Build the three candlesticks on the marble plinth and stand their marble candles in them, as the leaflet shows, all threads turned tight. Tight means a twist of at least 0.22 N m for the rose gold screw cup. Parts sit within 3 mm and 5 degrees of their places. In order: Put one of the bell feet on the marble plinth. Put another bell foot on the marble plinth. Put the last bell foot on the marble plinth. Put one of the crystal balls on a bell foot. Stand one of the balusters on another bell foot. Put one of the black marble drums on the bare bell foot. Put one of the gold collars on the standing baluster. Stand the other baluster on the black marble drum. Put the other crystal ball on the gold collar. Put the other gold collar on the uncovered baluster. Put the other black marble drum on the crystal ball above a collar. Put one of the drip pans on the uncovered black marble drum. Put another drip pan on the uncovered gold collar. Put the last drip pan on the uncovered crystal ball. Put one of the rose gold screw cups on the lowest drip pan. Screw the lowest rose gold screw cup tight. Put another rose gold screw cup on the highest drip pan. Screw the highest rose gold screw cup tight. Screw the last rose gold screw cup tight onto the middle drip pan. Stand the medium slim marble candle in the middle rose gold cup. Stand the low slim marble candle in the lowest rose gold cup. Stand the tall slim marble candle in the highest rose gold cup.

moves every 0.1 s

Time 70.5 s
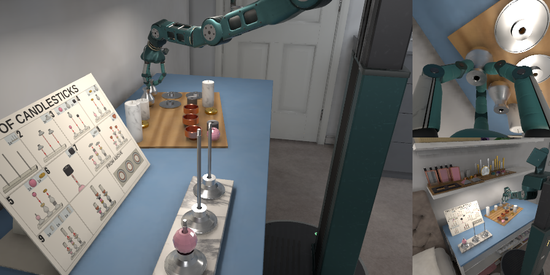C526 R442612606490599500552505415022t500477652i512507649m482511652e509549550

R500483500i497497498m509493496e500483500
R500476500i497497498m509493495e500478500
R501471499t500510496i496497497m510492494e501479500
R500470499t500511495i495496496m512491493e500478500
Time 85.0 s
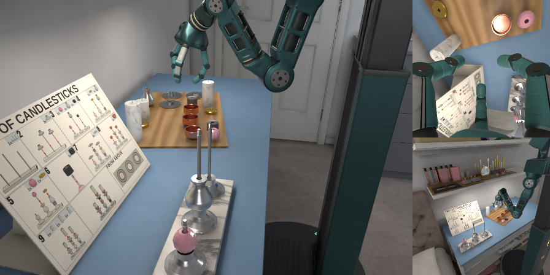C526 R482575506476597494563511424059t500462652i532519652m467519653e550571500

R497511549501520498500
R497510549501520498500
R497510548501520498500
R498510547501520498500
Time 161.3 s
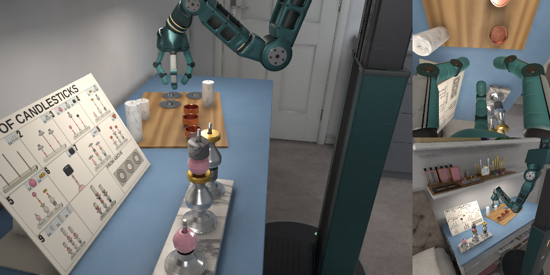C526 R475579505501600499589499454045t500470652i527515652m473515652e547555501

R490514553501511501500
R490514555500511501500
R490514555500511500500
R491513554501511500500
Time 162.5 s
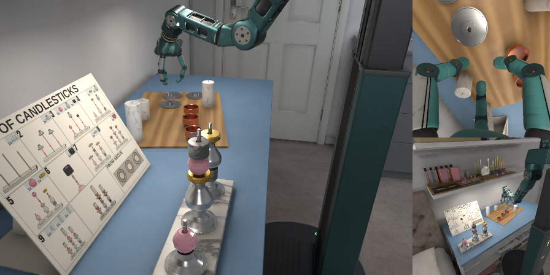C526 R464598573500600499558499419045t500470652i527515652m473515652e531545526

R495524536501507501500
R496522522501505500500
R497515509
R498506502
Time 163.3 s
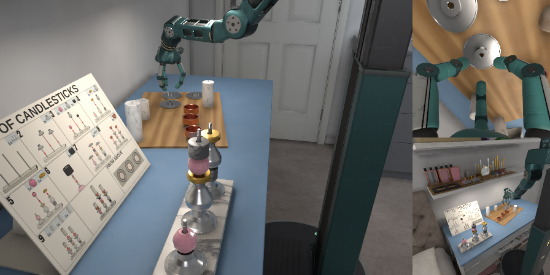C526 R462607584500600500552500415045t500470652i527515652m473515652e526540532

R500504500e501505500
R500511500e501513500
R500519500e501520500
R500522500e500523500
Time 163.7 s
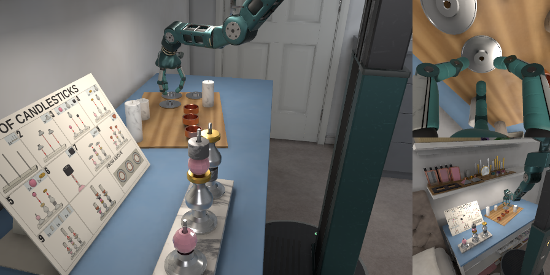C526 R463613584500600500552500415045t500470652i527515652m473515652e526544532

R500519500e500520500
R500511500e501513500
R500504500
hold
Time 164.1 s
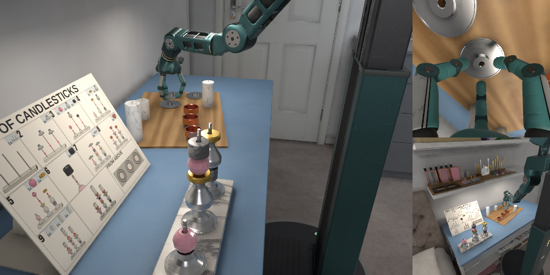C526 R462617584500600500552500415045t500470652i527515652m473515652e526550532

hold
hold
R500506500
R500511499t500501500i498499500m501499500
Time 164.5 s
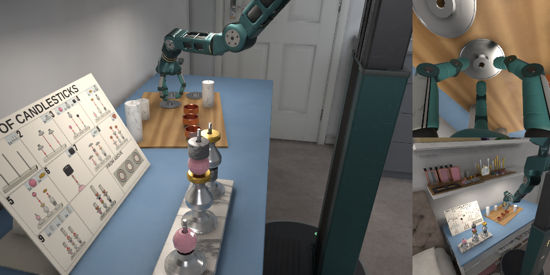C526 R463619584500600500552500415045t500470652i527515652m473515652e526550532

R500512499500500501500t500504499i495497499m505497499
R500510499t500502500i498499500m502499500
R500509500t500507500i495497500m506497500
R500507500t500510501i492495501m508495501
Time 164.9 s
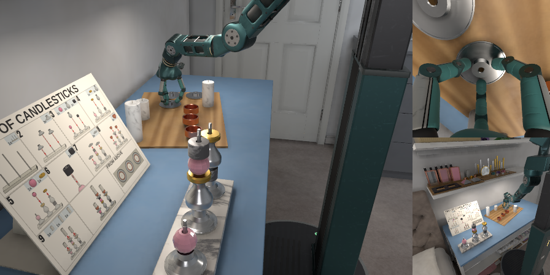C526 R463623584499600500552500415035t500474652i523513652m477513652e525550533

R500504500t500503499i495497498m505497498
R500502500t500501500i499499500m501499500
Rt500504498i495497497m505497497
Rt500511497i489494496m511494496
Rt500515494i483490492m517490492
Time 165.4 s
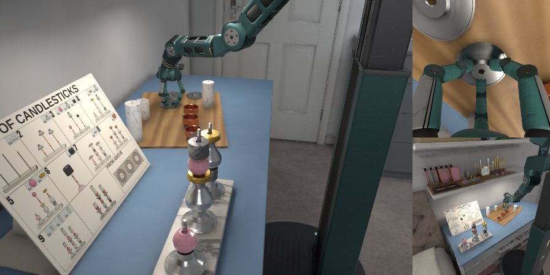C526 R463624584499600500552500415027t500479652i520511652m481511652e525549533

Ri483490492
R500493498
R501480494500499500500
R501470484500497500500
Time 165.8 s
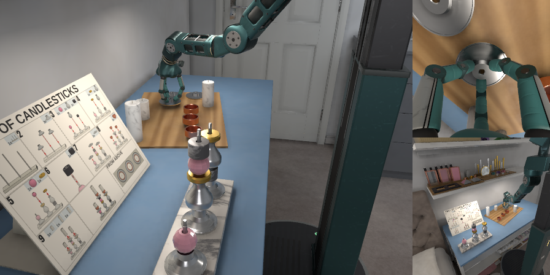C526 R463619582499600500553500415026t500479652i519511652m481511652e526551532

R503467468500494500500
R504468455500491500500
R505472448500489499500
R505476447500489499500
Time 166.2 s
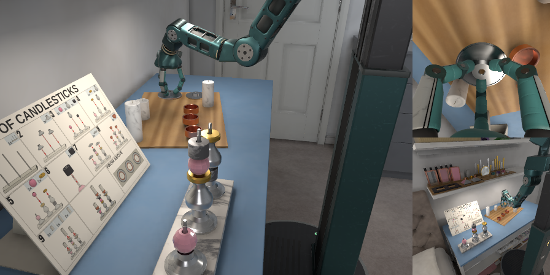C526 R465606564499600501564501423026t500479652i519511652m481511652e533558522

R505479446499489500500
R505481446499488500500
R506482445499488499500
R506482445499488499500
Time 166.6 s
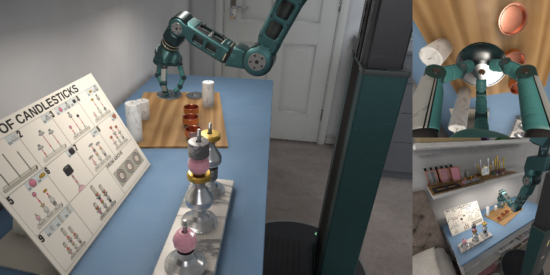C526 R467598541499600500576501435026t500479652i519511652m481511652e540562512

R506482445499488500500
R506482446500488500500
R507482447500488499500
R507482447499488499500
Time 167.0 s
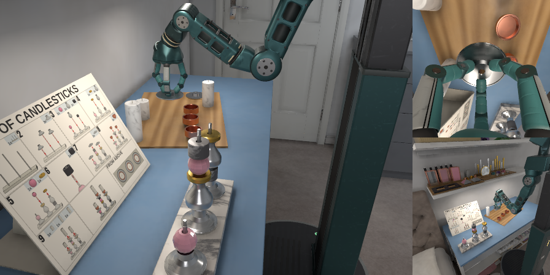C526 R470590518499600501586501449026t500479652i519511652m481511652e543564505

R508482447499488500500
R509481447499488500500
R509480446499489500500
R508479446499488500500
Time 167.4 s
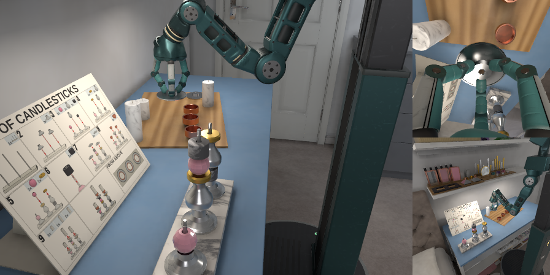C526 R474582496499600500593501464026t500479652i519511652m481511652e543564499

R508479447499488500500
R509479447499488499500
R509479447500489499500
R510479447500488500500
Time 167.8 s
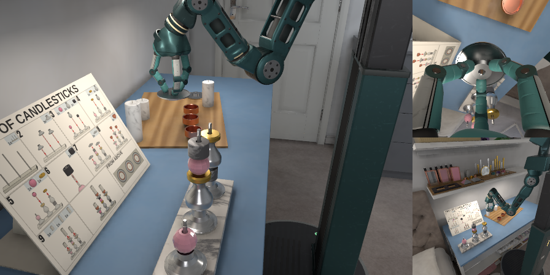C526 R478573474499600500598501481026t500479652i519511652m481511652e539562490

R510479447499488500500
R511479447499488500500
R511480447499488500500
R511482447500488500500
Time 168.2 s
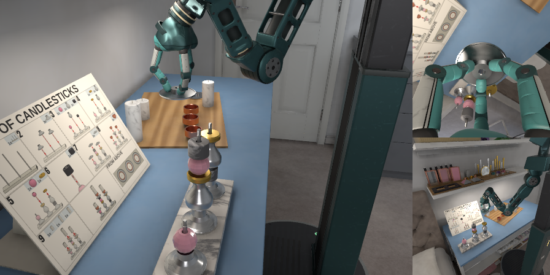C526 R482565451499600500600501498026t500479652i519511652m481511652e536558478

R512483447500488499500
R513485446499488499500
R514486446499488500500
R515488446499488500500
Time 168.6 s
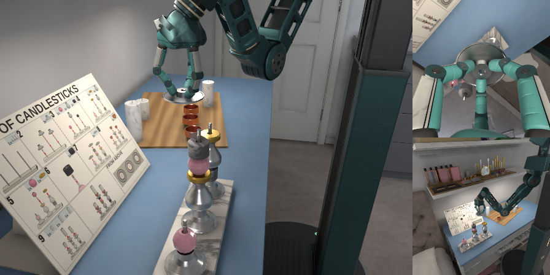C526 R488559428499600500599501516026t500479652i519511652m481511652e535552465

R515490446500488500500
R515494446500488500500
R515499447499489500500
R514505455499491500500
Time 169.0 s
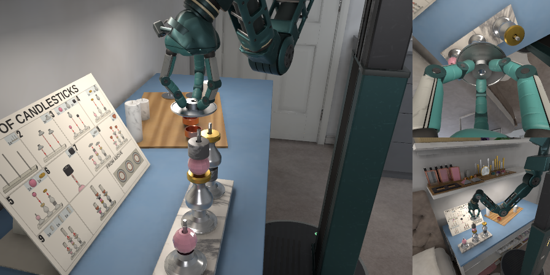C526 R494557406500600500595500532026t500479652i519511652m481511652e537545453

R510511469499494500500
R505511484499497500500
R501506495
hold
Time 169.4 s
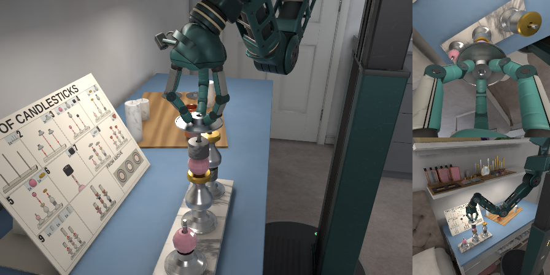C526 R496561399500600500593500536026t500479652i519511652m481511652e539544451

hold
hold
R500501500
R500503500500499500500
R500505501
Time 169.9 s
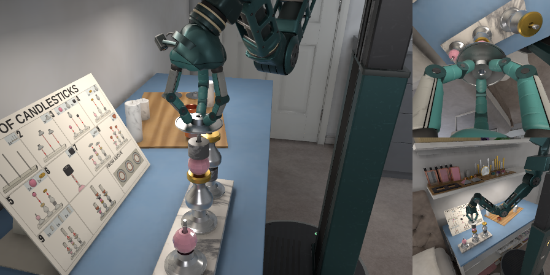C526 R496562399500600499593500536026t500479652i519511652m481511652e540544451

R499505501
R500506500
R500506500
R501506500
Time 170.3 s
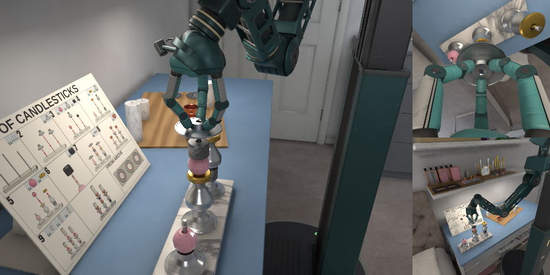C526 R496564400500600500593500537026t500479652i519511652m481511652e540546452

R500505500
R500505500
R500505501
R500506501
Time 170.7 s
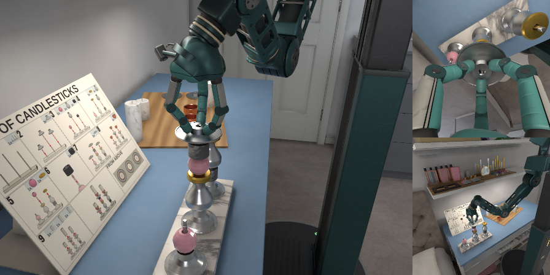C526 R496567400500600499593500537026t500479652i519511652m481511652e541546453

R500506500
R500506500
R500505500
R500505500m516492492
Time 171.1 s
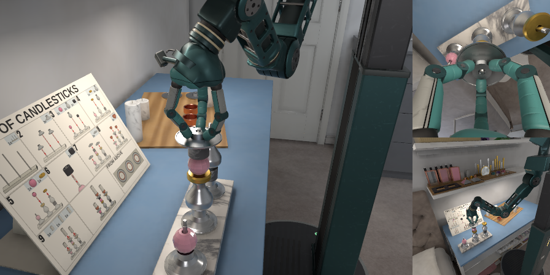C526 R496569400500600500593500537026t500479652i519511652m481511652e541547454

R500504500m516492492
R500503501m516492492
Rm516492492
Rm517492492
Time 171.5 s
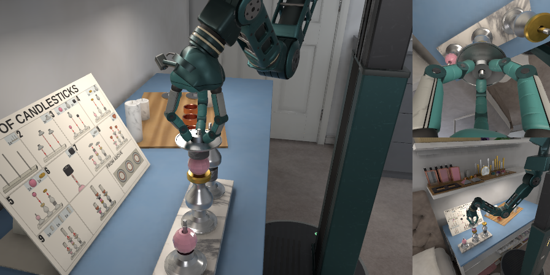C526 R496570400500600499593500537026t500479652i519511652m481511652e541548455

R500500500m517492492
Rm517492492
Rm517492492
Rm516492492
Rm516492492
R500501499m517492492
Rm517492492
Rm517492492
Ri484491492m516493493
Rt500506498i492495497m508496497
R500500500t500499500i500500501m500500501
R500499500i501501500m499500500
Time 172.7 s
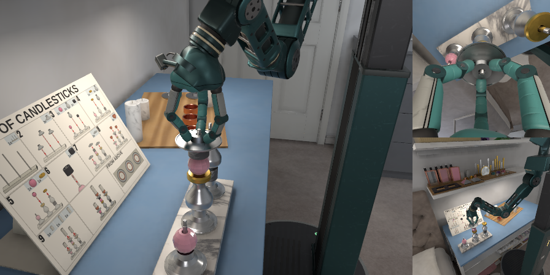C526 R496570399500600500593500537029t500478652i520512653m480511653e541548454

Rt500498500i501501500m499501500
R500491501i502501499m498501499
R500478501t500497499i503501499m497502499
R498472510500502500500t500493500i506503500m494503500
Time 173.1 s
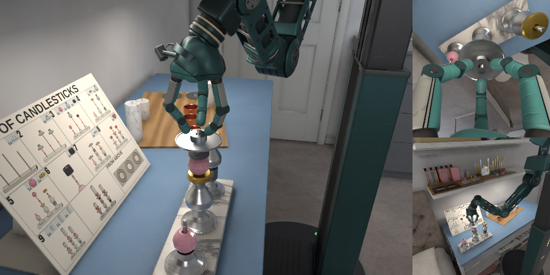C526 R496564400500600499593501537034t500475652i522513652m478513652e540546453

R496478523500505500500i505503500
R494488537500508500500
R493498549500510500500i501501500
R493505555500511500500t500499500
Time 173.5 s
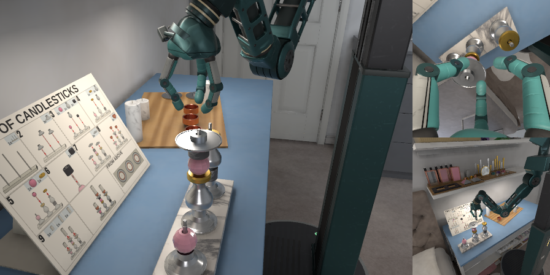C526 R494561416499600499597501525044t500470652i527515652m474515652e538549458

R493508556500511500500
R494510556501511499500
R494512556501512499500
R494513556501512500500
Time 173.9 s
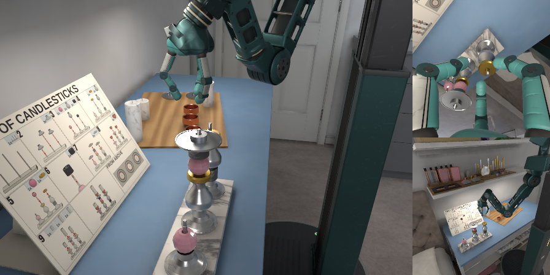C526 R491565440500600499600501508044t500469652i527515652m474515652e539556471

R495512556501511500500
R496512556501511500500
R497511555501511500500
R497511555501511500500
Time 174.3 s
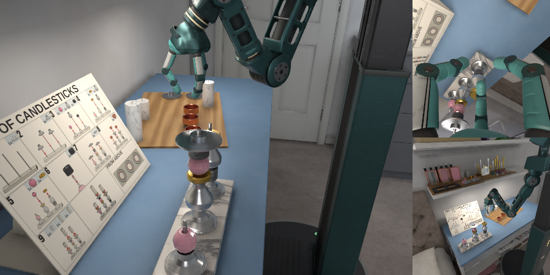C526 R489570463499600499600501492044t500469652i527515652m474515652e543562484

R497510555501512500500
R497510555501512500500
R497509554501512500500
R498508555500512500500
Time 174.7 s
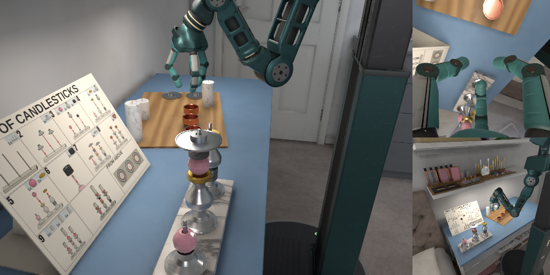C526 R488574487500600499597500475044t500469652i527515652m474515652e547565495

R498507556500512500500
R497506556501513500500
R497505555501513500500
R497505556501513500500
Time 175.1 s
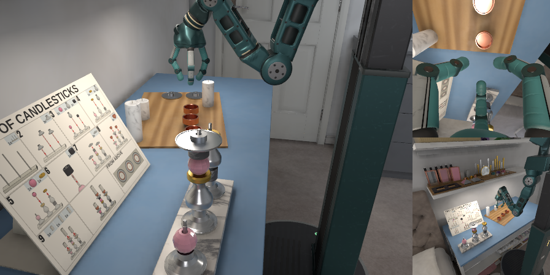C526 R487576510500600499591500458044t500469652i527515652m474515652e549566502

R497505556501513500500
R496504557501513500500
R496504557501513500500
R497506557501513499500
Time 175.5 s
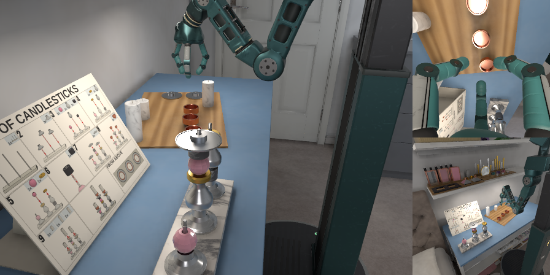C526 R486578534500600499581499441044t500469652i527515652m474515652e547565509

R498507556501512499500
R499509555501512500500
R499510554501512501500
R500513554501511500500
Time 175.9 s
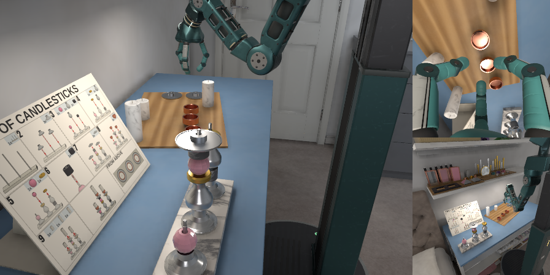C526 R485582558500600499569499428044t500469652i527515652m474515652e544563517

R500515554501511500500
R500517553501511500500
R501519553501512501500
R502521552501511501500
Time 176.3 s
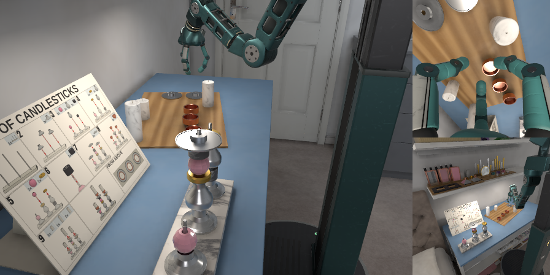C526 R486590580500600499556499417044t500469652i527515652m474515652e541560526

R502524551501511500500
R502527549501510500500
R503531548501510501500
R503535544501509501500
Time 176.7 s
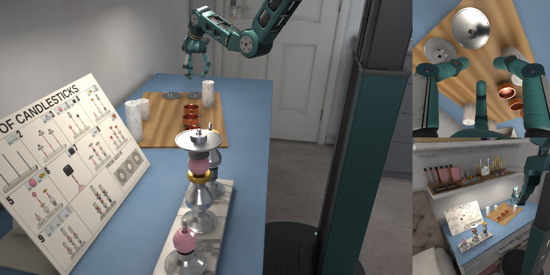C526 R487602601500600498543499410044t500469652i527515652m474515652e539555536

R502539538501508500500
R501537527502506500500
R500531514
R499520505
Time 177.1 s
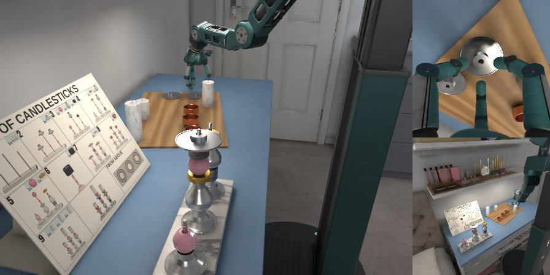C526 R488616611500600499537499407044t500469652i527515652m474515652e536550544

R499509501
hold
hold
R499501499
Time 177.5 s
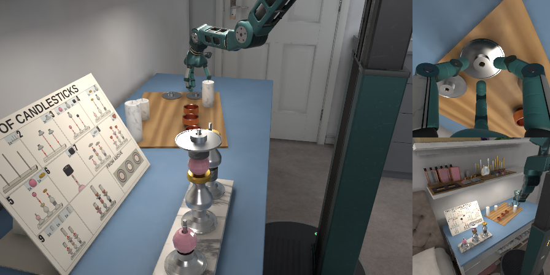C526 R488617611500600500537500407044t500469652i527515652m474515652e536550544

R499505499
R500510498500501500500t500502500i499499500m501499500
R500511499t500503499i496498499m504498499
R500509499t500502500i499499500m502499500
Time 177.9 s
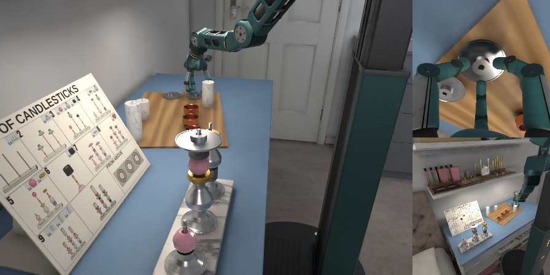C526 R488621611500600500536500407040t500471652i525514652m476514652e535549544

R500508500t500506500i495497500m506497500
R500508500t500510501i491495501m508495501
Rt500503499i496498499m505497499
Rt500501500i499500500m501499500
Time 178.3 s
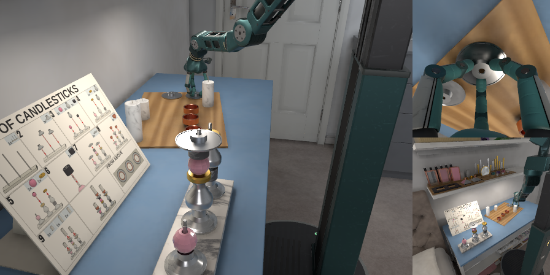C526 R488624611500600500536500407029t500477652i520512652m481511653e535548545

Rt500503499i497498499m503498499
Rt500509498i490494497m509495497
R500498500i491495497
R500487499t500508497i490494496m510494496
R500473498t500509496i489493494m511493494
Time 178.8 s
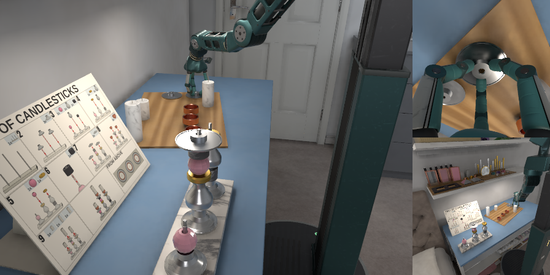C526 R488622611500600500536500407027t500479653i519511653m482510653e535549544

R500458494500499500500t500510496i488493494m512493494
R500450488500498500500i487493494m513493494
R501449479499497500500t500512495i486492493m514492493
R501452471499495500500t500513495i484491492m516491492
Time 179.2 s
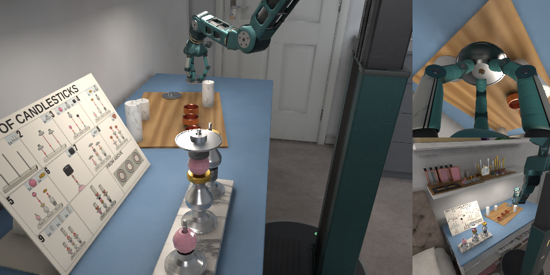C526 R488603606499600500538501408026t500479652i519511652m482510652e538553540

R501458464499494500500t500514494i483490491m516491491
R502465459500493499500
R502472453499492499500
R502476449499491499500
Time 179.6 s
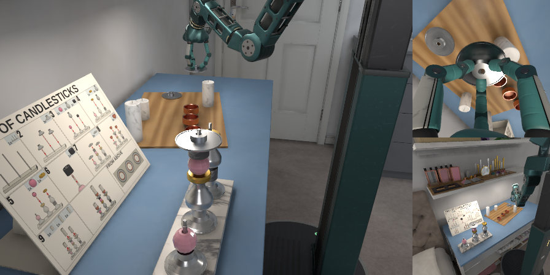C526 R489587589499600501547501412025t500479652i519511652m483510652e540558531

R502481447499490500500
R502485447499490500500
R503488446499489499500
R503490445499488499500
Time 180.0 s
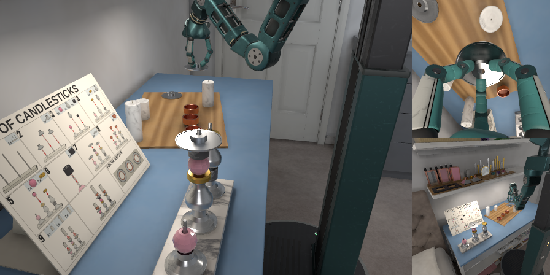C526 R490580567499600501560501420025t500479652i519511652m483510652e544562521

R503491444499487500500
R503493443499487500500
R504495444499486499500
R504496444499486499500
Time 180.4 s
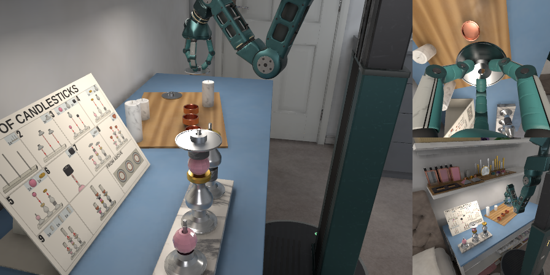C526 R492577544500600500574501433025t500479652i519511652m483510652e548565512

R504497445499485500500
R504497445499484500500
R504497444499483500500
R504498444499483500500
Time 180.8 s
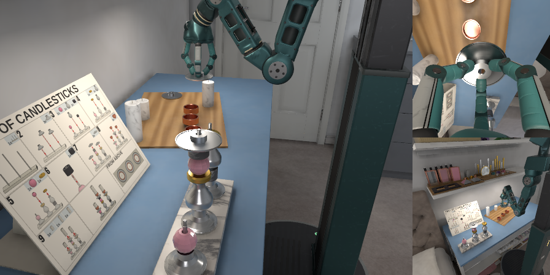C526 R494576521500600500587501451025t500479652i519511652m483510652e553567505

R504498444499482500500
R503497444499482500500
R503496444499481500500
R504496444499481500500
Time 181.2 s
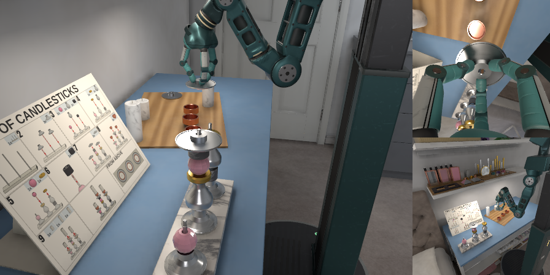C526 R495575498499600500597501475025t500479652i519511652m483510652e555567500

R504495443499481500500
R504495443499482500500
R504494444500482499500
R504493445500482499500
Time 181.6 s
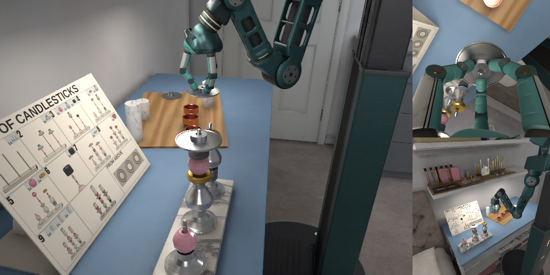C526 R498573475500600500600500502025t500479652i519511652m483510652e552566493

R504491444499483500500
R504490445499484500500
R504490446499484500500
R505491446499485500500
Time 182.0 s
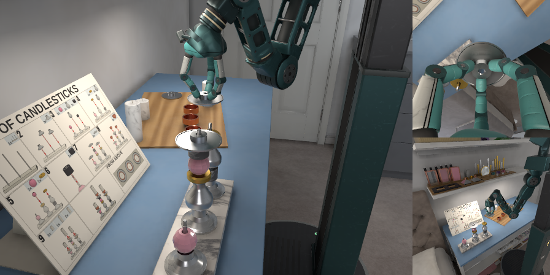C526 R499569452500600501597500526025t500479652i519511652m483510652e547563483

R505494446499486500500
R505498449499487500500
R504506462499491499500
R502511478499495500500
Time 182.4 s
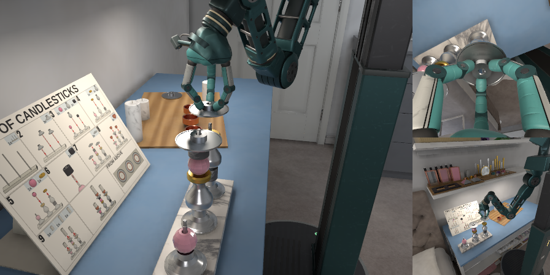C526 R502568431500600500591500542025t500479652i519511652m483510652e546560473

R500509491
R500504498499499500500
Ri483491492m516492492
hold
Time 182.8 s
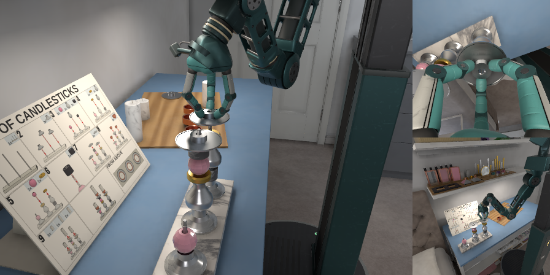C526 R502571429500600500590500544025t500479652i519511652m483510652e546560473

hold
R501502501
R501504501
R501505501
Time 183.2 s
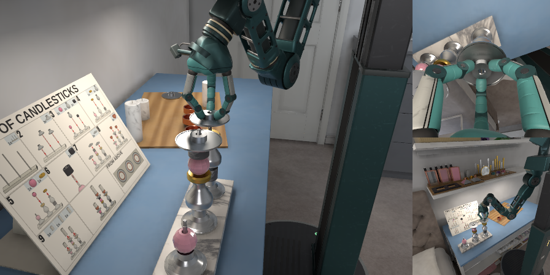C526 R502572429500600499590500544025t500479652i519511652m483510652e547560474

R500505500
R500506500i483491491m516492492
R500506500i483491491m516492492
R500505500i483491491m516492492
